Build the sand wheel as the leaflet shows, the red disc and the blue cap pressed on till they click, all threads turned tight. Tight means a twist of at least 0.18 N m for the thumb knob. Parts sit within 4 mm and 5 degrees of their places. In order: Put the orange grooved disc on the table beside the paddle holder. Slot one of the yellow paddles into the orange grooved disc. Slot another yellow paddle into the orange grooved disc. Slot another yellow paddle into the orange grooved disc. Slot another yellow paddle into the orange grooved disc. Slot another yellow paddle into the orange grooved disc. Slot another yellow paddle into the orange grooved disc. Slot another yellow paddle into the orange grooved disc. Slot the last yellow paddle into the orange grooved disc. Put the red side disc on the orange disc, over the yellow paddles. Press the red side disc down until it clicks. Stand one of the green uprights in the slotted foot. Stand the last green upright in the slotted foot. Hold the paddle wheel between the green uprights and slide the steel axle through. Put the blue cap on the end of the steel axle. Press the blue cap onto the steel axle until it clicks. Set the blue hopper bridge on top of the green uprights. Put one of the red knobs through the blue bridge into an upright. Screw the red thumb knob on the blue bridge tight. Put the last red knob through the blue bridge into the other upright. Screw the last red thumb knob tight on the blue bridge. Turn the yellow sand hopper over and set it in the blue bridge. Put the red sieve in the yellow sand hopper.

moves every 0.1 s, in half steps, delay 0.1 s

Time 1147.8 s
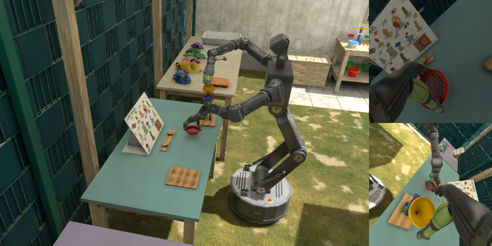C531 R559734803499600504479503402096t515482620i521611621m504612622r488612619l472610598e626674862 L525795734499600500598501478096t515513622i521397625m504399625r487402622l472402605e589725666

Rl500499500
Lt498478505
hold
R503498503 L503494503
R505494517496506501500 L505482511502502499500e493488506
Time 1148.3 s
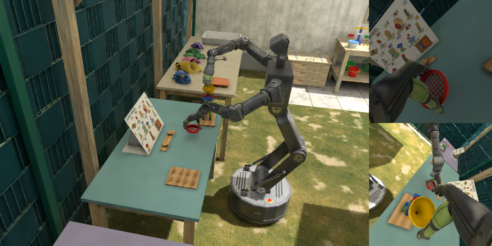C531 R559734803499600504479503402096t515482620i521611621m504612622r488612619l472609598e626674862 L525793734500600500598500478096t514514622i521398625m504399625r487402622l472402605e589724666

R507490535492514502500 L508466523502504499500
R510486561486524502500 L513440542504508499500
R515484585482534501500 L518420559506514498500
R515478604478542502500 L518406568507516496500
R517478611476544502500 L521402569507516496500e478460527
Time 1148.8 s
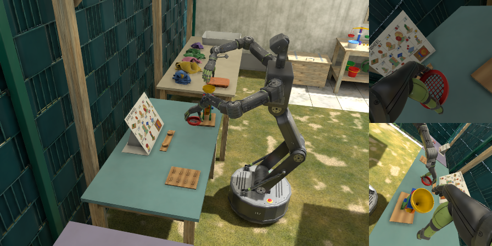C531 R560731818498600492458492410096t515482620i521611621m504612622r488612618l472609598e636676872 L527779745501600504596500471096t514514622i521398625m504399625r487402622l472402605e586719667

R517478611476544502500 L521400569508516498500e477456531
R515478612478544502500 L518400568508516498500t500478505
R515478610478544502500 L518400568507516496500
R516478607476544502500 L518400568507516496500
R516478599478542502500 L518400568507516496500
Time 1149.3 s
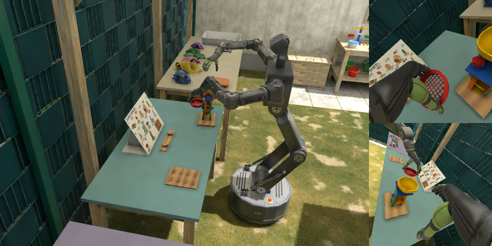C531 R564726848488595472426473439096t515482620i521611621m504612622r488612618l472609598e659684885 L533752764505599510590500457096t514514622i521398625m504399625r487402622l472402605e581708675

R514480590482538501500 L521404569508514498500
R511486565486528502500 L527416571504510499500e485456560
R508490539492518502500 L537432575500504500500
R505494517496508501500 L553458581495492503500
R501496504 L563482587489484505500
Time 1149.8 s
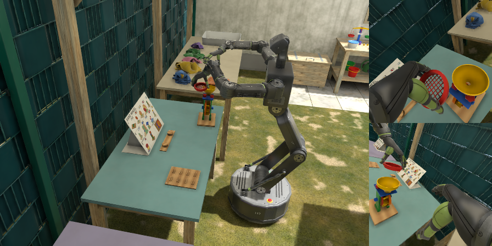C531 R566722867477590464413464466096t515482620i521611621m504612622r488612618l472609598e672690889 L541730785508599512586500449096t514514622i521398625m504399625r487402622l472402605e577697690

L567500588485482506500
L562510579485480506500e508472608
L546520556489484507500
L529526532493492504500t500479505m501508501
L513526511
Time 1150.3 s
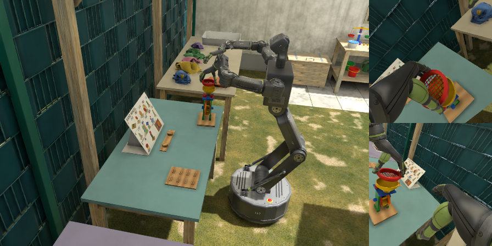C531 R566722868477590463413464466096t515482620i521611621m504612622r488612618l472609598e672690889 L555733806501600501593500463096t514514622i521398625m504399625r487402622l472402605e577690716

L504518499
L501510496
hold
hold
hold
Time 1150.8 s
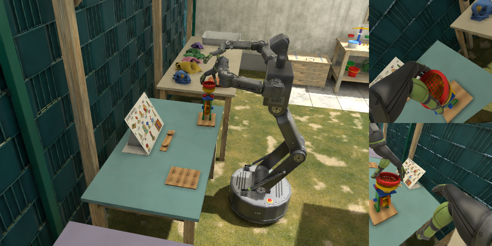C531 R566722867477590463413464465096t515482620i521611621m504612622r488612618l472609598e671690889 L556737806501600500593499464096t514514622i521398625m504399626r487403622l472402605e577692719

hold
hold
R500496494 L500496494500498500500t500480505i498510502r501504500
R500496492
L502498493
L503498495
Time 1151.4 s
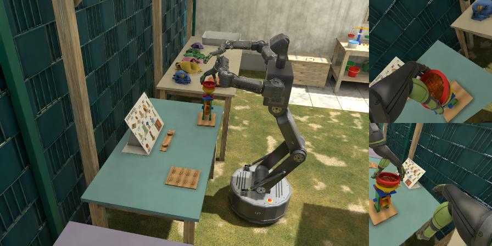C531 R566722867477590463413464466096t515482620i521611621m504612622r488612618l472609598e671690889 L556737806501600500593499465096t515514622i520398625m504399626r488403622l472402605e577692719

hold
hold
L501500498
L501504498499502502500
L501508498497502503500
L501510498496502501500
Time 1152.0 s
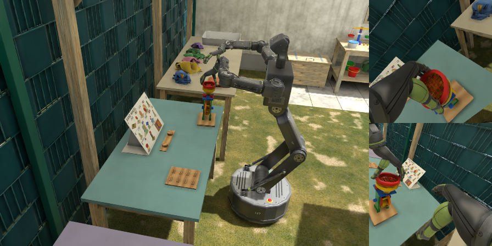C531 R566722867477590463413464466096t515482620i521611621m504612622r488612618l472609598e671690889 L556738806500600499593499464096t515514622i520399625m504399626r488403622l472402605e577692719

L499510496
L501508498t498480504i500509502r501503501
L501506498
hold
L501500498
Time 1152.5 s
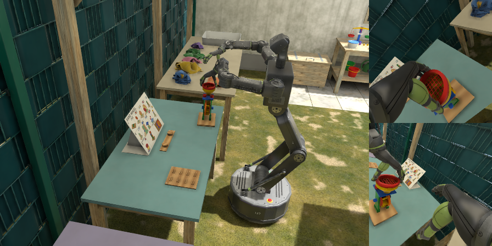C531 R566722867477590463413464466096t515482620i521611621m504612622r488612618l472609598e671690889 L556741806500600498593499463096t514514622i521399625m504399626r488403622l472402605e577694720

hold
L503498497498500501500
hold
hold
L501504496t500480505m500508501
L501512496
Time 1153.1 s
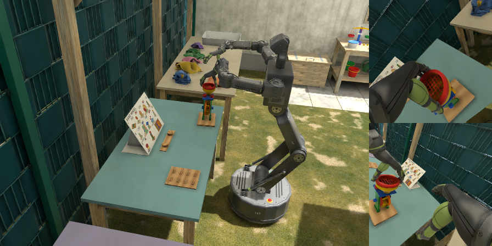C531 R566722867477590463413464466096t515482620i521611621m504612622r488612618l472609598e671690889 L556741806500600497593499463096t514514622i521399626m504399626r488402622l472402605e577694720

hold
L501502498
hold
hold
hold
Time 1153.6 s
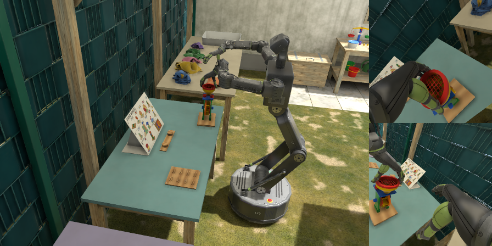C531 R566722867477590463413464466096t515482620i521611621m504612622r488612618l472609598e671690889 L556742806500600497593499463096t515514622i521399626m504399626r488403622l472402605e577695720

Lt500490503i499504501m500504500r500502500
Lt500499500i500501500m500501500r500500501
Lt500502499i500498499m500498500r500498500l500498499
Lt500504498i500496499m500495500r500495500l500497498
Lt500508496i500488495m500488496r500485496l500491494
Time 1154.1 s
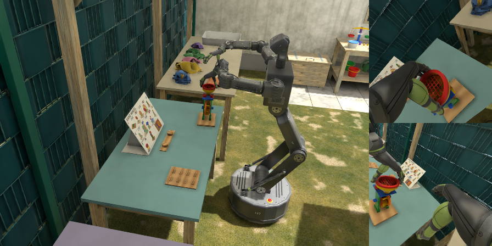C531 R566722867477590463413464466096t515482620i521611621m504612622r488612618l472609598e671690889 L556743806500600497593499463096t515516621i521398625m504398626r488402623l472401605e577695720

Lt500506496i500490495r500486495l500490494
Lt500501498i500494496l500491494
Lt502498500i500496497m500498498
Lt502498501i500497497
Lt502499500r500499500l499497498
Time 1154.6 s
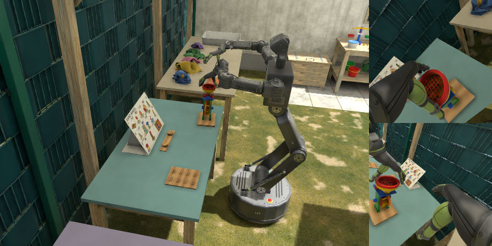C531 R566722867477590463413464466096t515482620i521611621m504612622r488612618l472609598e671690889 L556743806500600497593499463096t515521618i521390623m504387622r488387618l473391599e577695720

Lt499499500i500498498l499497498
Ll499497498
hold
Lt499500500
L501492498
L501482498
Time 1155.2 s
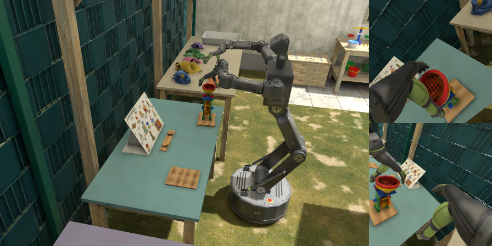C531 R566722867477590463413464466096t515482620i521611621m504612622r488612618l472609598e671690889 L556743806500600497593499463096t515519619i521387620m504387621r488386618l472389597e577695720

L501462498
L501436498
L501424498e508458506
L503432497
L503454497
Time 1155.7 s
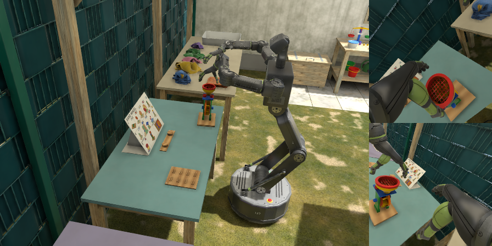C531 R566722867477590463413464466096t515482620i521611621m504612622r488612618l472609598e671690889 L555731806500600497593499463096t515519619i521387620m504387621r488386618l472389597e578689720

L501480498
L501494498
hold
hold
L502488493
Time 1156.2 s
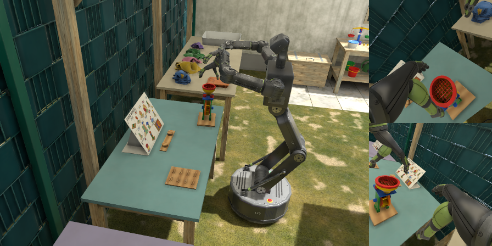C531 R566722867477590463413464466096t515482620i521611621m504612622r488612618l472609598e671690889 L556725806500600497593499463096t515519619i521387620m504387621r488386618l472389597e579686721

L505478486
L511472470
L520470451
L528474426
L533480408e497488420
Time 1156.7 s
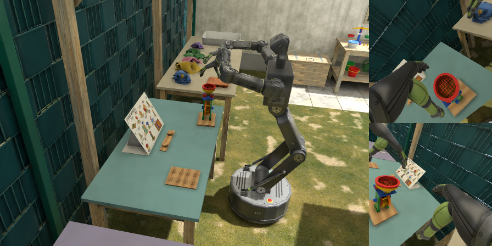C531 R566722867477590463413464466096t515482620i521611621m504612622r488612618l472609598e671690889 L558720800500600497593499463096t515519619i521387620m504387621r488386618l472389597e578683715

L537484399
L539486396
R503498497 L536488403
L533490415
L525492437
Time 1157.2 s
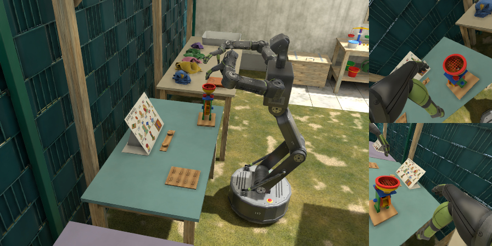C531 R566722867477590463413464466096t515482620i521611621m504612622r488612618l472609598e671690889 L567716774499600498593500463096t515519619i521387620m504387621r488386618l472389597e579682691

L518494458
L509496479
L504498491
hold
L501498498
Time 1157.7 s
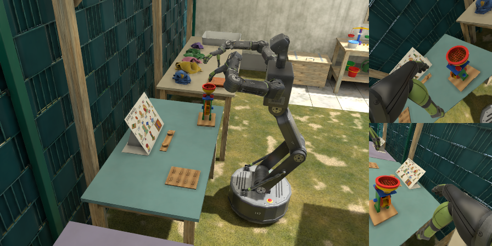C531 R566722867477590463413464466096t515482620i521611621m504612622r488612618l472609598e671690889 L571715765500600497593499463096t515519619i521387620m504387621r488386618l472389597e581683682

hold
hold
hold
hold
hold
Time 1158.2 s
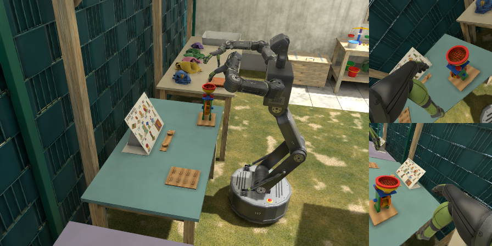C531 R566722867477590463413464466096t515482620i521611621m504612622r488612618l472609598e671690889 L571715765500600497593499463096t515519619i521387620m504387621r488386618l472389597e581683682

hold
hold
hold
hold
hold
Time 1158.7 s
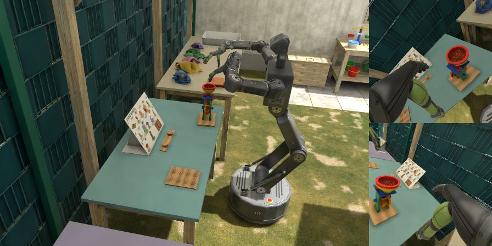C531 R566722867477590463413464466096t515482620i521611621m504612622r488612618l472609598e671690889 L571715765500600497593499463096t515519619i521387620m504387621r488386618l472389597e581683682

done
